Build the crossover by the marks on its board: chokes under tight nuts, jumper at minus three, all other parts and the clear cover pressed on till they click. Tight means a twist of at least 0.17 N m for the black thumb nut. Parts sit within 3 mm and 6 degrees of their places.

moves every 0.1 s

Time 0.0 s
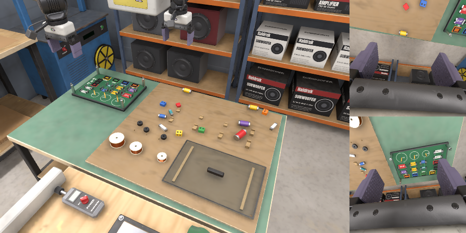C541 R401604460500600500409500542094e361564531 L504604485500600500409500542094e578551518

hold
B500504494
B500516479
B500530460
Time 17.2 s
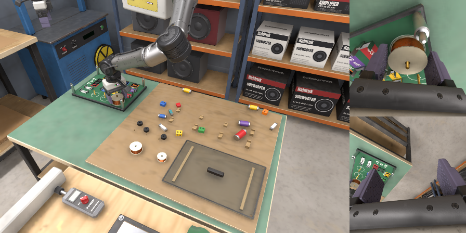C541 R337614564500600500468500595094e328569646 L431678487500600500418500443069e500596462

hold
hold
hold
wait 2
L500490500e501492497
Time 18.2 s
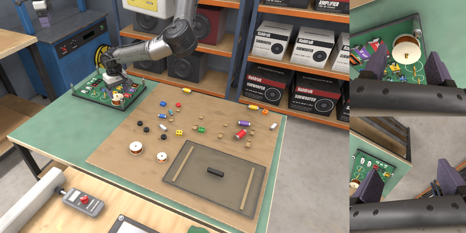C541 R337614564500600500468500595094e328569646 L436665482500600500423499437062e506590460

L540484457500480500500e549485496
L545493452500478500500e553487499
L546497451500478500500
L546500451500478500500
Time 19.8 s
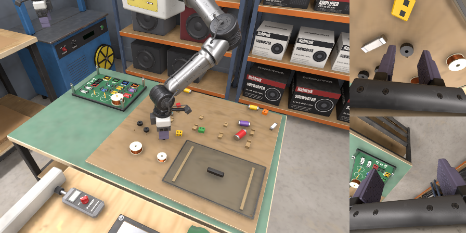C541 R337614564500600500468500595094e328569646 L489676426500600500509500400040e546587465

L499500500
hold
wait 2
L500504501
L500508502
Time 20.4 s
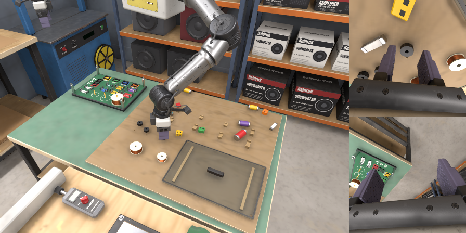C541 R337614564500600500468500595094e328569646 L489677426500600500509500400040e546587465

L500512502
L500513501
L500511500
L500507499
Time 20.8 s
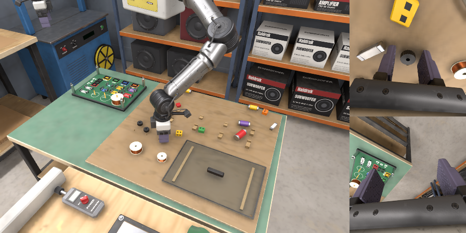C541 R337614564500600500468500595094e328569646 L489682427500600500509500400040e545589465

L500504500
hold
hold
L500500500500500500460
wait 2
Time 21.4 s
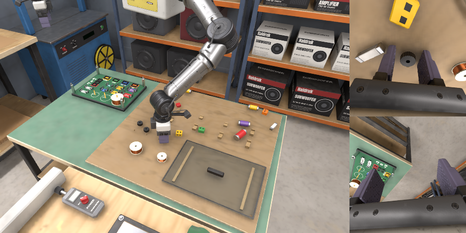C541 R337614564500600500468500595094e328569646 L489683427500600500509500400040e544590465

hold
hold
hold
hold
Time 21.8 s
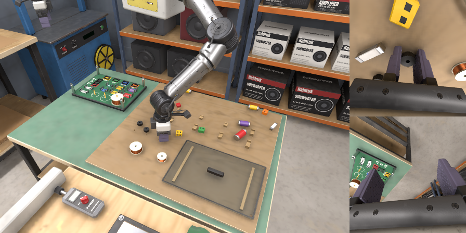C541 R337614564500600500468500595094e328569646 L489683427500600500509500400023e544590465

hold
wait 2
L500490500
L499479501e506487499
L495466504500502500500
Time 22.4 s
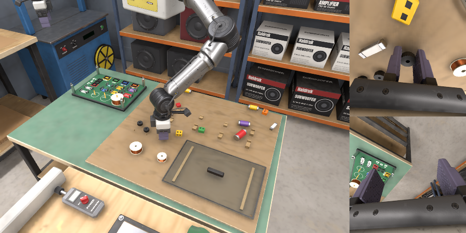C541 R337614564500600500468500595094e328569646 L488679427500600500509500400023e546588465

L489460511500504500500
L477463525500509500500
L466471537500514500500
L458482544500518500500e483496493
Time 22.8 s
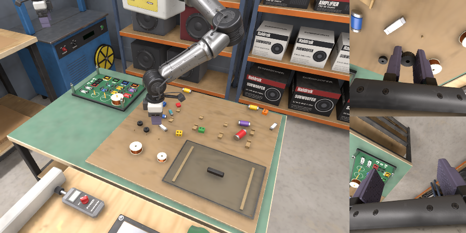C541 R337614564500600500468500595094e328569646 L480664436500600499497499400023e548582465

L456491546501519500500e475498491
L456496547501518500500
L456499548500518500500
L455500549500518500500
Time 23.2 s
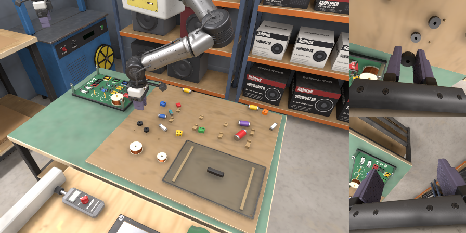C541 R337614564500600500468500595094e328569646 L462661455500600499471499404023e537583461

L455501549500518500500e456507493
L455501548501518500500e452507495
L456501547500518500500e450506497
L460503543500517500500e452508500
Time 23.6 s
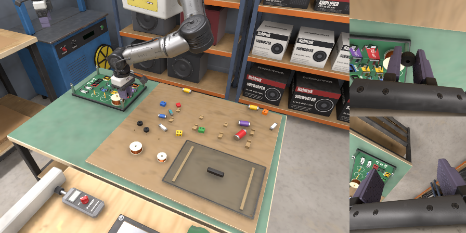C541 R337614564500600500468500595094e328569646 L445662472500600500450500413023e518586459

L465505538500515500500e456510503
L474508528501511500500e467509504
L483509518500508500500
L492507508
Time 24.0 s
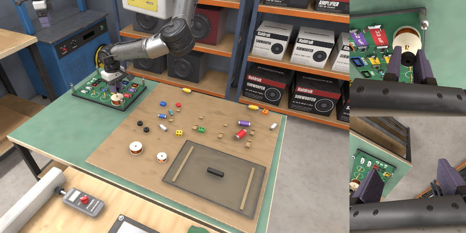C541 R337614564500600500468500595094e328569646 L432665486500600500434500425023e503589460

L497502503
hold
hold
hold
L501505500501500500500
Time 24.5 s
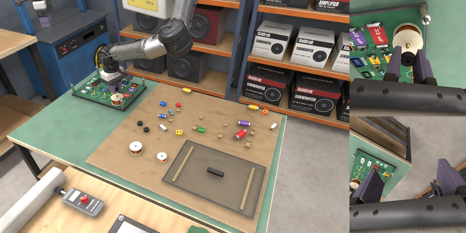C541 R337614564500600500468500595094e328569646 L431665487500600499433500426023e502590460

L501510500
L500513500
L500512500
L500509500
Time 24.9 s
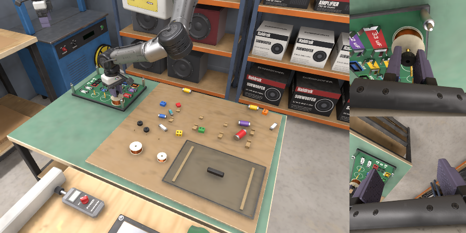C541 R337614564500600500468500595094e328569646 L431670487500600500433500426023e502592461

L500507500
hold
hold
hold
L500501500
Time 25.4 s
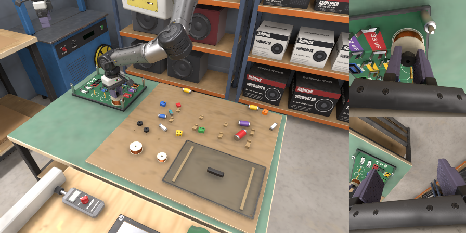C541 R337614564500600500468500595094e328569646 L431671487500600500433500426023e501593461

L500503500
L500504500
L500503500500504500500
L500502500500525500500e496494499
